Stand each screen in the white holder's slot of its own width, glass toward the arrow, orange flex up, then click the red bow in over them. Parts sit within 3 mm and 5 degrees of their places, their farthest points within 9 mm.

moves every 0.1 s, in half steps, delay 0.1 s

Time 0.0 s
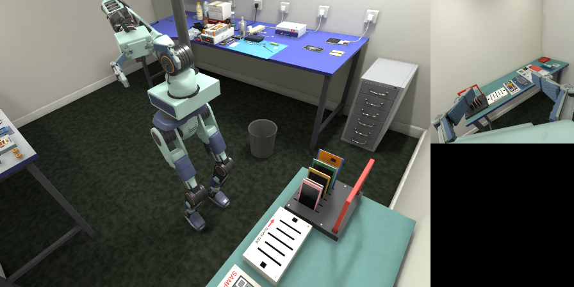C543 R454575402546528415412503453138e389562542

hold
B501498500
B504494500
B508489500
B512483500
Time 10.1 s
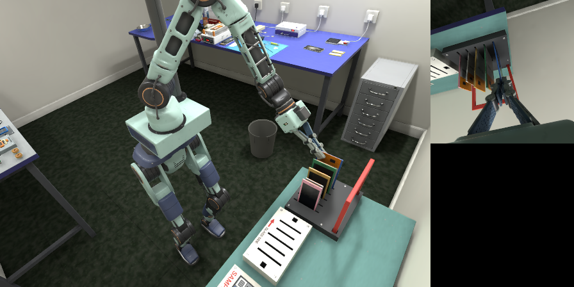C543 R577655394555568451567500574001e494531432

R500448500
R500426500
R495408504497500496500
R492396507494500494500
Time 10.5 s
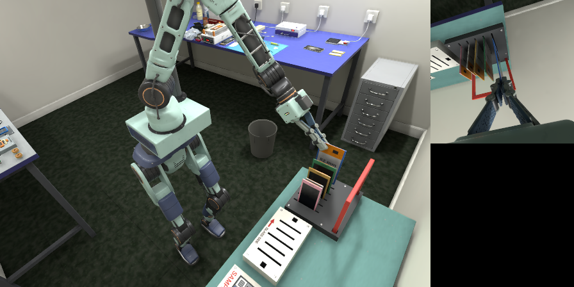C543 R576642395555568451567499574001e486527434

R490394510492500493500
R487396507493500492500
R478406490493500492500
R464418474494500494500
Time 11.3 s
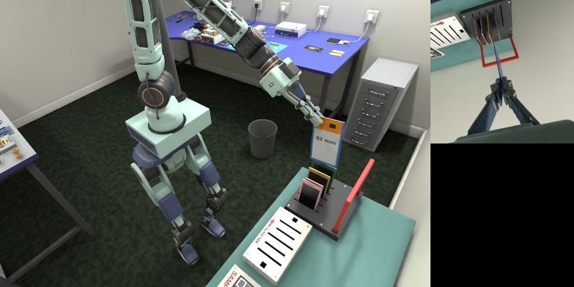C543 R560612382560560447566499575001e451516435

R434526425498502499500
R436532429
R444538435501502503500
R448542437
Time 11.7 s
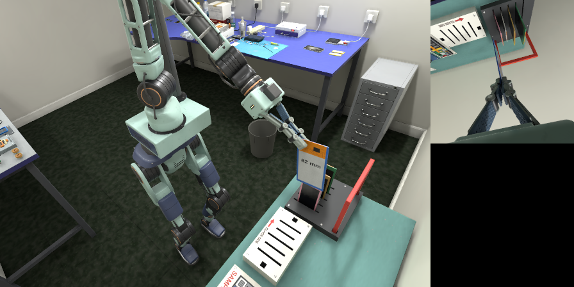C543 R546619366559560447567499574001e449516433

R453544436503500504500
R455546432504498505500
R456550430507500508500
R456554430507500508500
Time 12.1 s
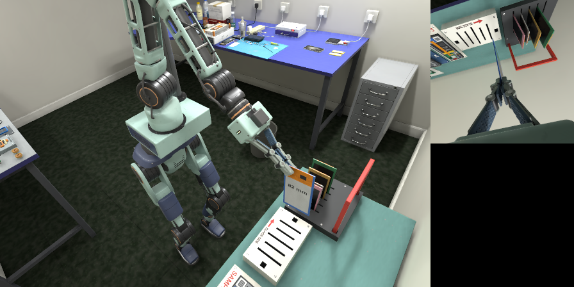C543 R537628354558564448567500574001e454516430

R458556439506500506500
R468556455504500505500
R480550473
R492538489e524514465
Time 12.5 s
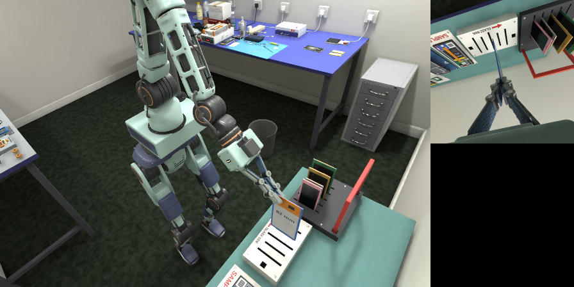C543 R529641341555568451567499574001e464520417

R497526496e515510476
R498514499e510506490
R501506503
hold
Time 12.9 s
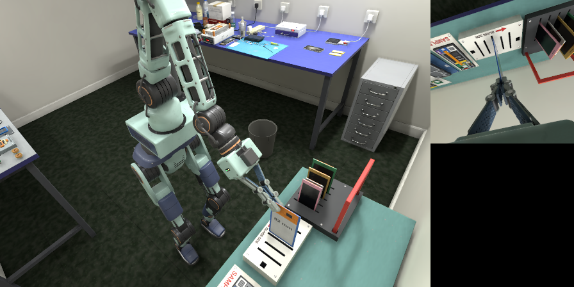C543 R528645341554568451567500574001e466522414

R500500500
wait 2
R500502500
R498506499
R496508498
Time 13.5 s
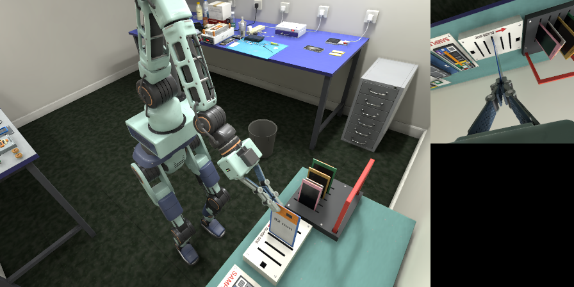C543 R528645341554568451567500574001e467522413

R496510498
R498512499
R500512500
R500510500
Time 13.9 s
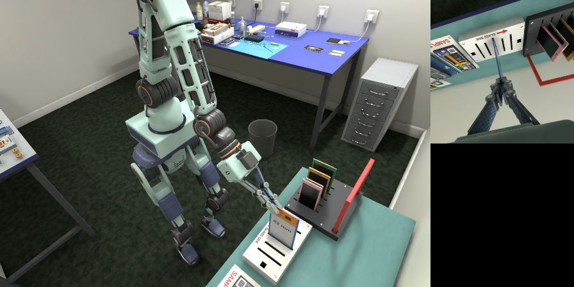C543 R528648341554568451567500574001e468523412

R500510500
R500512500
R500512500
R500510500
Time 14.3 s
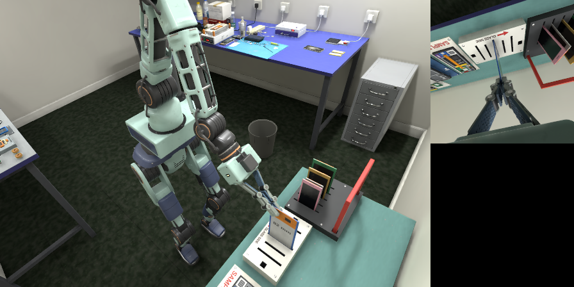C543 R528650340554568451567500574001e470524410

R500510500
R500512500
R502512501
R502510501
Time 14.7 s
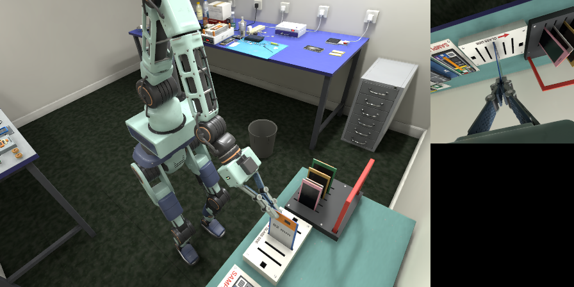C543 R528653340554568451567500574001e473526408

R500510500
R500510500
R500508500
R499504502
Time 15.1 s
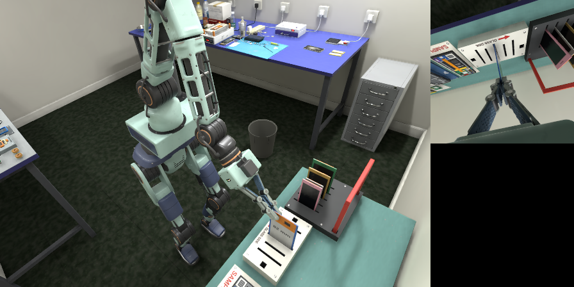C543 R528655340554568451567500574001e475527407

R499502502
hold
hold
R500502500502500501510
R500502500502500501508
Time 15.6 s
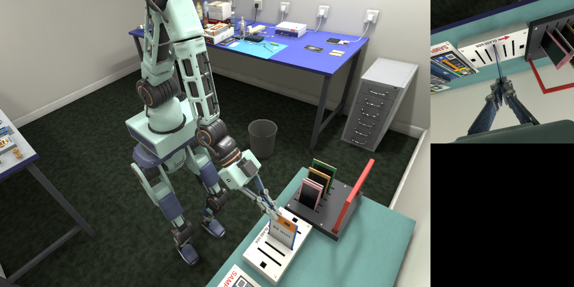C543 R528655341554568451567500574001e475527407

hold
hold
R500496500
R496484503
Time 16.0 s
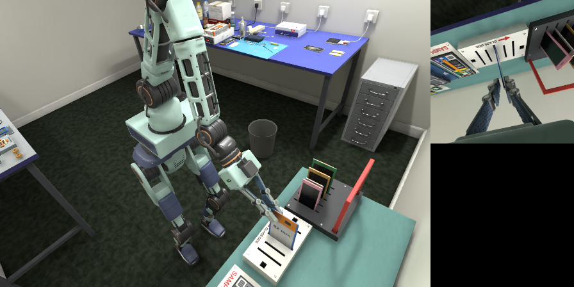C543 R528655341554568451567500574014e475527407

R491468509498498499500
R481444517496494503500
R482428524488486509500
R503436536470464527500
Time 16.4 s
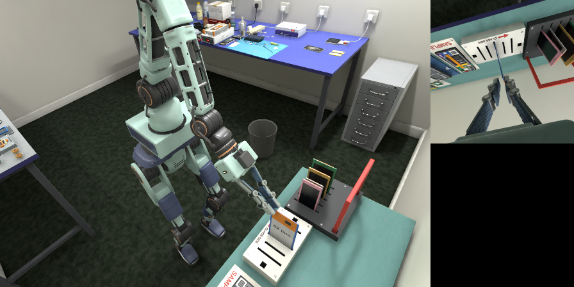C543 R525644344555568451563505577014e464521416

R531456544454442543500
R547480544446432548500
R549496540445430550500
R549504536448430554500
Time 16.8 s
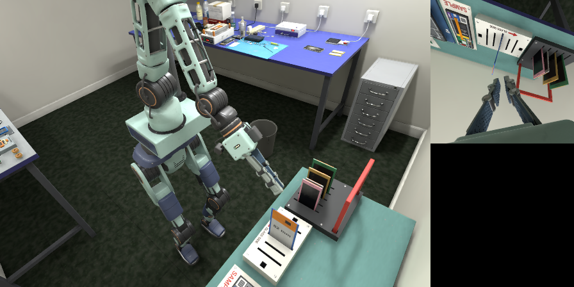C543 R533639353554569452513550586014e462518425

R553504533453430557500
R553504533463426560500
R552504530473428563500
R542502523479436555500
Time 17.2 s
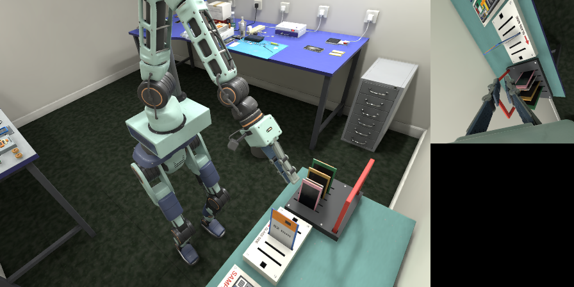C543 R543639360548577458454563562014e467519429

R537502520486442547500
R534502521489440544500
R543504526490430547500e525516459
R550504530494418549500e540522456
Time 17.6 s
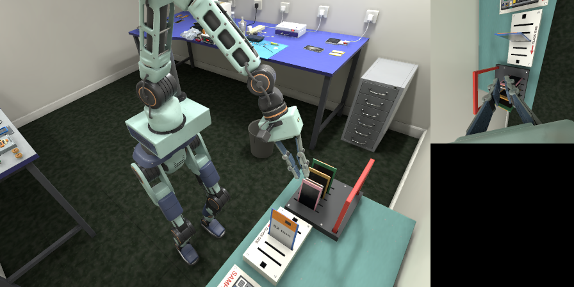C543 R553640365532590470409539517014e471522420

R553506533498410549500e547530448
R552506530500408546500
R555508532507408542500
R558510536514414537500
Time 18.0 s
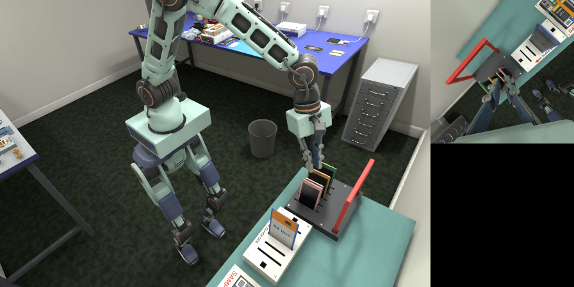C543 R565641372514598487412506453014e483530408

R560516537516436529500
R553520536515460519500
R539522528509480509500
R521520516
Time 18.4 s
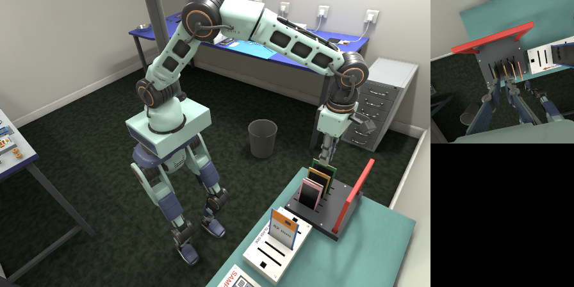C543 R575644379500600499432499427014e495541401

R508514507
R502508501
hold
hold
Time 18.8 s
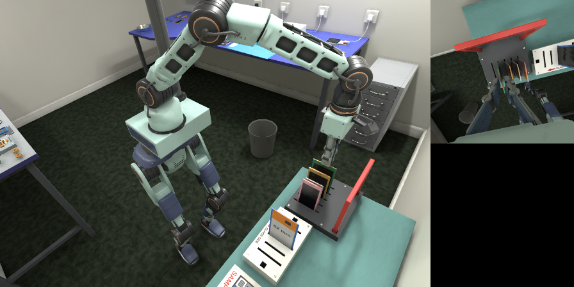C543 R577647380500600500433500426014e498545400

hold
R499508506
R499518511
R499524511
R499524506
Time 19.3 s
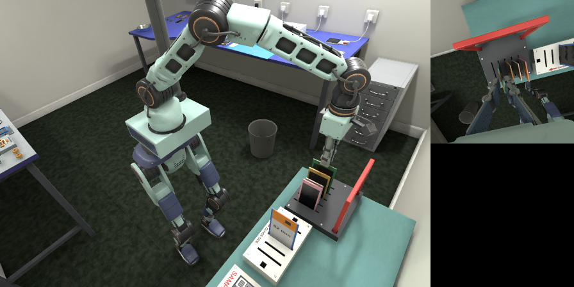C543 R577649382500600500433500426014e498545400

R501526507
R505526507
R504520505
R502512501
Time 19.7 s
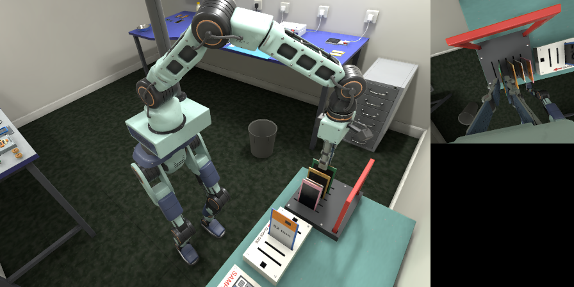C543 R577655383500600500433500426014e500547400

hold
hold
hold
R502500501500500500486
hold
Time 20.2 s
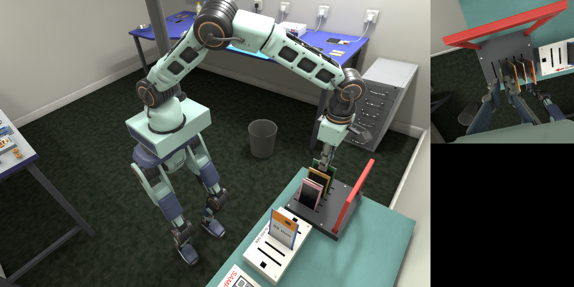C543 R577656383500600500433500426014e500547400

R500500500
hold
hold
hold
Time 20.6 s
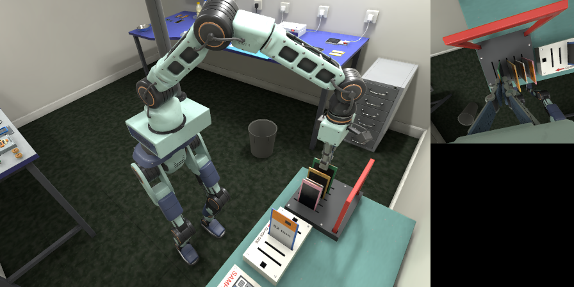C543 R577656383500600500433500426002e500547400

hold
hold
R500486500
R500470500
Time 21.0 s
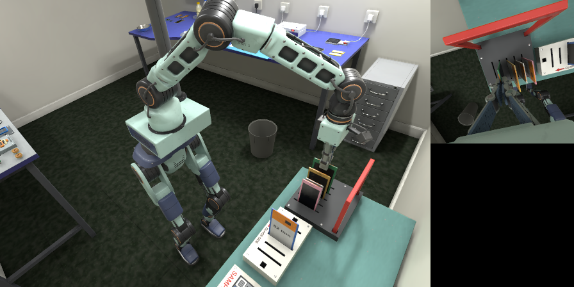C543 R577656383500600500433500426001e500547400

R500446500
R499426502
R495406504499500497500
R492398507496500495500
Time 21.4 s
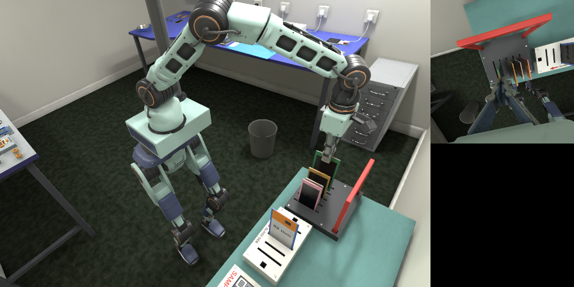C543 R577645383500600500433500426001e497543402

R489392508493500492500
R487396507493502492500
R474402493493506492500
R461416476493516492500
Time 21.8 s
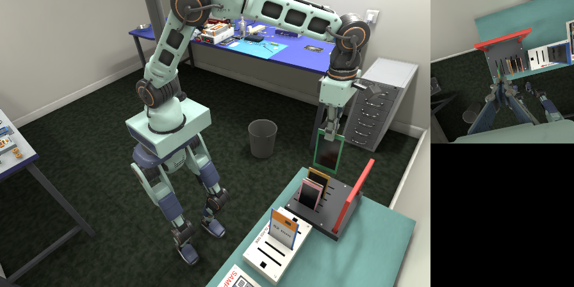C543 R574620385507600495432501427001e484531409

R448446458498546492500
R443474446505578491500
R448492444509592491500
R454494450509596491500
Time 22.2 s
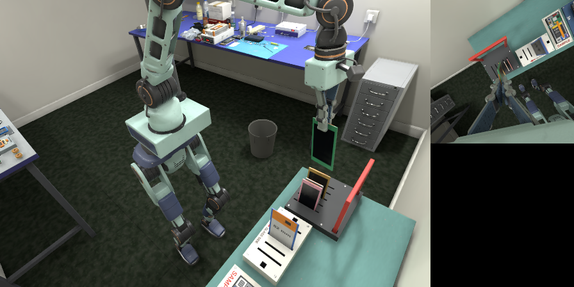C543 R565610377510599491412505453001e476526412

R458494452509598491500
R460494453509598491500
R458496452511598492500
R458494452511598492500
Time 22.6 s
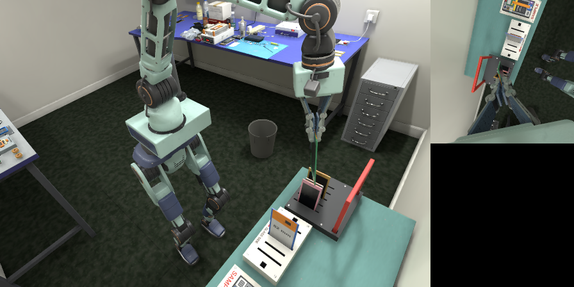C543 R554609365511599491406513533001e471523414

R458494452509598491500
R458494452509598491500
R458494452509598491500
R458496452509598491500
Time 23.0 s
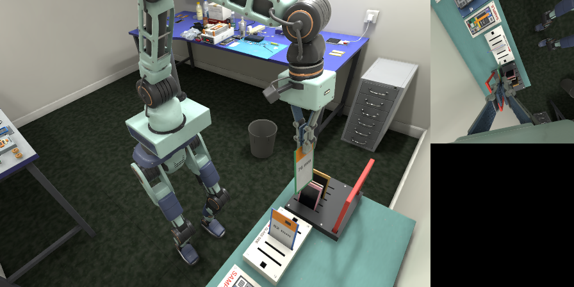C543 R545607355510599491454513588001e469523414

R458496452509598491500
R458496452511598492500
R457496449511598492500
R454502443510594494500
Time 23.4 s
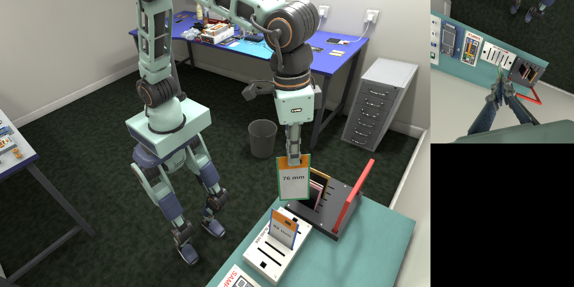C543 R537607346510599491517507598001e468523413

R454524438508570498500
R457552433507544504500
R473578444508520507500e537532452
R487594461509506509500
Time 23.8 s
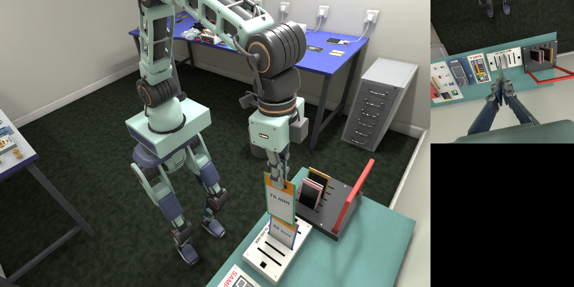C543 R527612332507600494565500576001e471526406

R496600473507500508500
R496598477505500507500
R495584484
R497570489501500503500
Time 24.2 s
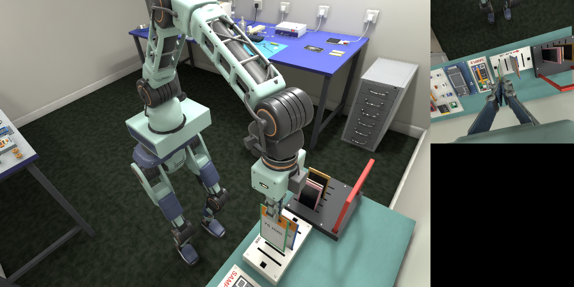C543 R525635325500600500567500574001e481536394

R497550496
R498534499
R500516500
R500508500
